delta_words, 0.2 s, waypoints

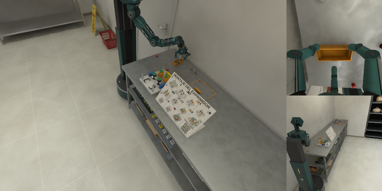R 433 948 1247, 0 100 -1, -99 0 -13, 87, tips 0 -52 152, 45 26 152, -45 26 152. Base. Camera 1005, 3 79 61, 100 -3 0

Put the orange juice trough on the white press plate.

R right 0 tipaway 0 open 1t500500500i500500500m500500500 B500500500
